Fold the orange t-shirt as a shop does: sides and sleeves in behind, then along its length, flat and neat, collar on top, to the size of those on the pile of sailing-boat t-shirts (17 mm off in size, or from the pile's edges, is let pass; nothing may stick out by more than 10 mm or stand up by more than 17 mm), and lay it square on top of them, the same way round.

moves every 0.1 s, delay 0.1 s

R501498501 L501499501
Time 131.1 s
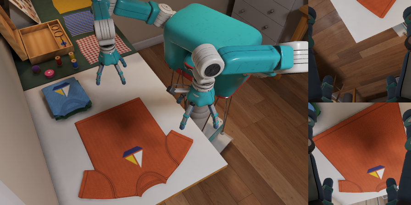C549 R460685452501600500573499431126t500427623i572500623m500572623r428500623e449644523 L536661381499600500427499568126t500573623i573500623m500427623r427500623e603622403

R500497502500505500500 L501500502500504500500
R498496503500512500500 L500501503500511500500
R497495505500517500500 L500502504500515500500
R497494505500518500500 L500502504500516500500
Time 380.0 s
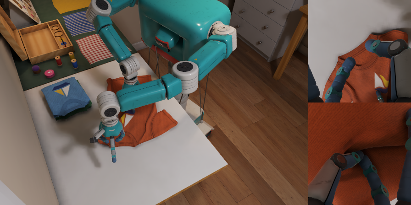C549 R478739465500600499401500486000t500498623i576500622m500506623r422500621e441653520 L462716391495600497402494482024t500519623i595500609m500482623r406500610e530661423

hold
R500501501 L500498500
R500493502
R499483503
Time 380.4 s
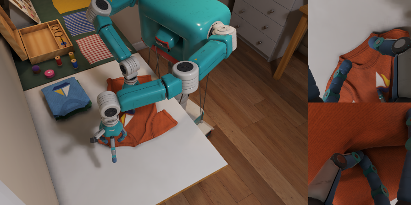C549 R478739465500600499401500486000t500498623i576500622m500506623r422500621e441653520 L462716390495600498402495483036t500525623i596500609m500475623r404500608e530661423

R499476503
R498476505
R489482515t500505496i505500497m500491494r495500497e488483513 L498499499499501501500
R479488526t500499498i512500493m500497497r490500494e479483521 L495499497499502501500
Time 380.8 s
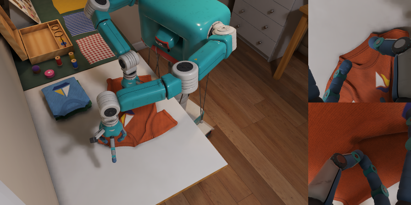C549 R477731466500600500401500486000t500498623i576500622m500506624r422500621e439648522 L462716390495600498402495483036t500525623i596500609m500475623r404500608e530660423

R474490531500501500500t500490500i518500488m500506500r484500489e475484526 L493499497499503501500
R474490532t500495500i516500489m500503500r486500490 L493498498499503501500
R475490531501501500500t500489500i511500492m500510500 L494498497499503501500
R475491531501501500500t500496500m500504500r495500495 L494499497499503501500
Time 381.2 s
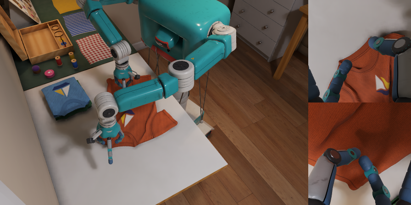C549 R468727476500600499401500487002t500492623i588500615m500507623r411500615e430641533 L460716389494600497401494486036t500525623i596500609m500475623r404500608e526661426

R475492531500501500500t500491500m500510500 L493499497499502501500
R475491532500501500500t500497500m500504500 L494499497499502502500
R475491531t500492500m500509500r499500499e484489534 L496499500499502501500
R477491528501501500500r499500500
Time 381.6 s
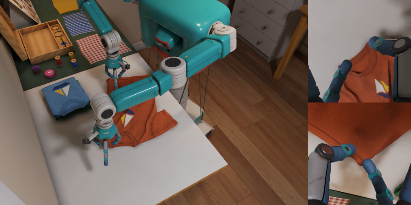C549 R455723491500600499401500488020t500483623i596500609m500516623r405500609e420637547 L456716387492600495401491490036t500525623i596500609m500475623r404500608e520663432

R486494518
hold
L501499499
hold
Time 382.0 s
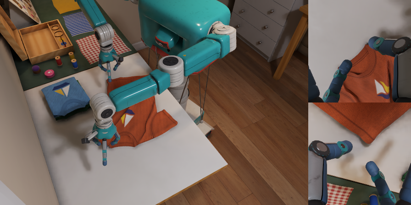C549 R449721499500600500401500489031t500478623i596500609m500522623r403500608e417635556 L456716387492600495401491491036t500525623i596500609m500475623r404500608e518664434

hold
hold
hold
R498504497 L497506511500501500500t500499500m500501500
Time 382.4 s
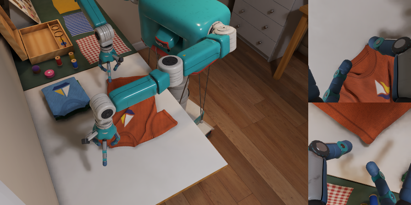C549 R449721499500600500401500489032t500478623i596500609m500522623r404500609e417635556 L456716387492600495401491491036t500525623i596500609m500475623r404500608e518664434

R497509493 L492515521
R497511490 L491520524501501500500t500496498i499500501m500506498r500500501
R497511491 L490518524t500498500i501500500m500502500
R496511492 L491518525t500497499i499500501m500504499r501500501
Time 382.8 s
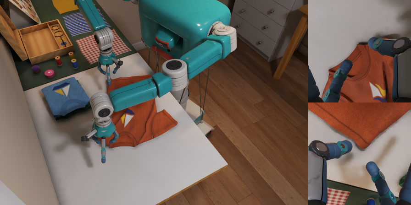C549 R448724497500600500401500489032t500478623i596500609m500522623r404500609e417637554 L454721392492600495401492492035t500524623i596500609m500476623r404500608e521665430

R497510492 L492517524500501500500t500495498i496500504m500507497r505500504
R499506495 L495510514t500501501i500500499m500499501r500500499
Li502500498r498500499
R501499500 L501499501
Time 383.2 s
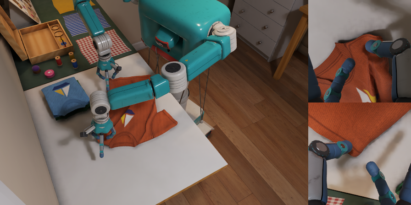C549 R446729493500600500401500489032t500478623i596500609m500522623r404500609e417641550 L450729402492600496401492494024t500520621i593500611m500482621r407500611e521668431

L501498501
R500499500 L501499501500501500500
R499503499 L502504501500506500500m500499500
R499509498 L503510502500511499500
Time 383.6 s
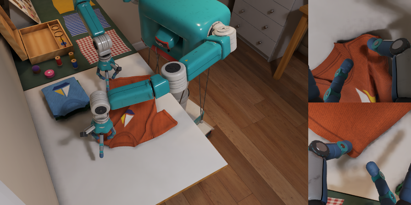C549 R446730493500600500401500489032t500478623i596500609m500522623r404500609e417641550 L450729403492600496401492494031t500523623i596500608m500478623r403500608e521668430

R499512496 L503512502500513498500
R498511496 L503511502499513499500
R499508498 L503509502499508500500
R500506500 L502507501500503500500
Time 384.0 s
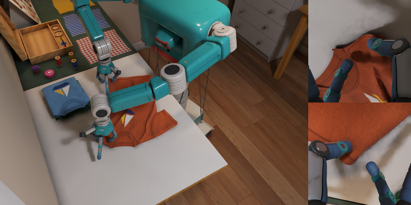C549 R445734491500600500401500489032t500478623i596500609m500522623r404500609e417645548 L450735403493600497401494512032t500523623i596500608m500477623r404500608e521671431

R500506501 L501506501
R500506501 L500505501
hold
hold
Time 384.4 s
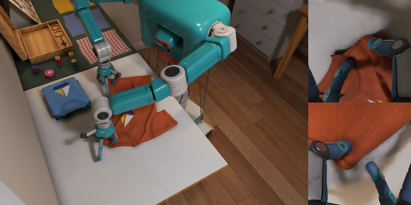C549 R445738491500600500401500489032t500478623i596500609m500522623r404500609e417647547 L451738403493600497401494514032t500523623i596500608m500477623r404500608e521673431

hold
Rt500505500m500496500 Lt500494500m500505500
hold
Rm500496500 Lt500494500
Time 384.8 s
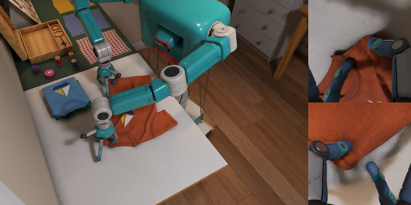C549 R445738491500600500401500489030t500479623i596500609m500522623r404500609e417647547 L451738403493600497401494514030t500522623i596500608m500478623r404500608e521673431

Rt500505500m500496500 Lt500494500m500505500
Rt500505500m500496500 Lt500494500m500505500
Rt500505500m500496500 Lt500494500m500505500
Rt500505500m500496500 Lt500494500m500505500
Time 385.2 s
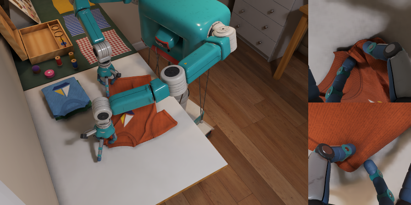C549 R445738491500600500401500489019t500485623i596500609m500517623r404500609e417647547 L451738403493600497401494514017t500514624i596500608m500484623r404500608e521673431

Rt500505500m500495500 Lt500494500m500505500
Rt500505500 Lt500494500m500505500
Rt500505500m500495500 Lt500494499m500506499
Rt500505500m500495500 Lt500493499m500506499
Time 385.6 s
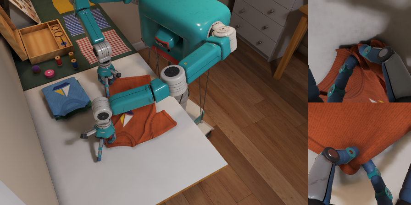C549 R445738491500600500401500489009t500490623i596500609m500513623r404500609e417647547 L451738403493600497401494514006t500507624i596500608m500488624r404500608e521673431

Rt500505500m500495500 Lt500493499m500506499
Rt500506500m500495500 Lm500506499
Rt500507499m500494499 Lt500495497m500507497
Rm500492500 L501500500t500490494i497500503m500513493r503500503
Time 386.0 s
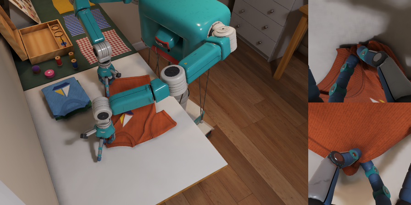C549 R445738491500600500401500489002t500494625i596500609m500510624r404500609e417647547 L451738403493600497401494514001t500504625i596500608m500490625r404500608e521673431

Rt500504498m500491500 Lt500487493i495500504m500517491r505500504
Rt500509495m500489494 Lt500487493i495500504r505500504
Rt500513493i497500503m500483489r503500503 Li495500504r505500504
Rt500515492i494500505m500482488r506500505 Li495500504r505500504
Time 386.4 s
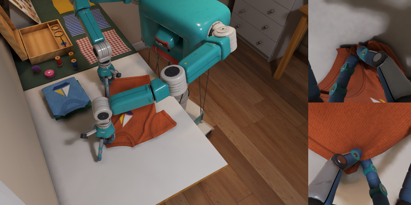C549 R445738491500600500401500489000t500495625i596500609m500509627r404500609e417647547 L451738403493600497401494514001t500504625i592500612m500490625r408500612e521673431

Rr506500505 Li495500504r505500504
Ri495500504r506500505 Li494500504r506500504
Ri495500504r505500504 Li494500504r506500504
Ri495500504r505500504 Li494500504r506500504
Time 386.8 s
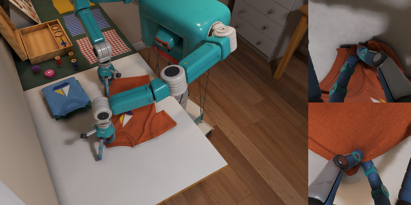C549 R445738491500600500401500489000t500497625i591500613m500511626r409500613e417647547 L451738403493600497401494514001t500504625i587500616m500490625r412500615e521673431

Ri494500504 Li494500503r506500503
Ri497500502r503500502 Li496500502
Ri498500501 Lr503500502
Ri498500501 Li497500501r505500502
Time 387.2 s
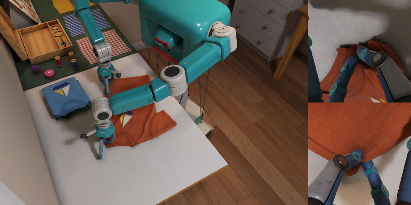C549 R445738491500600500401500489000t500497625i585500618m500511626r414500617e417647547 L451738403493600497401494514001t500504625i580500620m500490625r419500619e521673431

R501498500i497500502r501500501 L501499501
R503491501i496500502 L503490501500498499500i497500501r503500501
R505482501501500499500 L506480501501496498500i498500501r504500502
R505478501501500498500i498500501 L508473501501495498500
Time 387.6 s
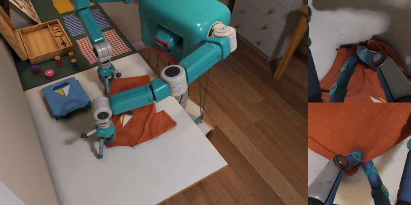C549 R446737491500600500401500489000t500497625i583500619m500511626r415500618e417646548 L451737404494600497401494513000t500504625i577500621m500490625r422500621e522672430

R506477502501500497500i498500501r499500499e502487504 L509472502501495498500
R512472503501500497500i497500501r499500499 L513469502501495498500
R518467504502500497500i498500501 L518465503501494498500
R521465505502500497500i498500501 L522464503501493498500
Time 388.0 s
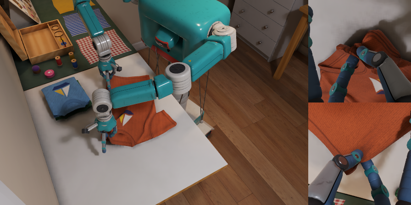C549 R449727492504600502401504489000t500497625i579500620m500511626r418500619e418640550 L455725404497600499400497506000t500504625i576500622m500490625r425500622e526665426

R520466505i497500501 L521465504502493498500
R513478504501500498500i498500501 L513477503
R506491502i498500501 L506491501
hold
